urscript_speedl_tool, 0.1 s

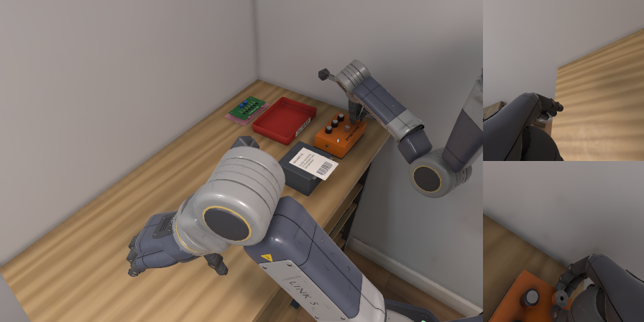R 319 627 782, 1 100 0, 70 0 71, 17, tips 16 31 124, 24 63 125, 6 63 125, -10 40 63, -21 39 57. L -123 420 214, 0 100 0, 96 0 -28, 96, tips 15 12 123, 21 -106 124, 4 -106 125, -13 -107 122, -28 -104 102. Base. Camera 697, -6 71 70, 100 9 0

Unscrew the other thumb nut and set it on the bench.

speedl(in_tool([-0.004, 0.001, 0.004, 0.00, -0.01, -0.12]), a=5) # right
rq_move(248) # right
set_thumb([0.000, 0.017, -0.004]) # right
set_index([-0.001, -0.016, 0.003]) # right
set_middle([0.000, -0.015, 0.003]) # right
set_ring([0.000, 0.000, 0.000]) # right
set_little([0.000, 0.000, 0.000]) # right
speedl(in_tool([0.003, 0.000, -0.001, 0.00, 0.00, 0.00]), a=5) # left
rq_move(0) # left
set_thumb([0.000, 0.000, 0.000]) # left
set_index([0.000, 0.000, 0.000]) # left
set_middle([0.000, 0.000, 0.000]) # left
set_ring([0.000, 0.000, 0.000]) # left
set_little([0.000, 0.000, 0.000]) # left
set_base([0.000, 0.000, 0.00])
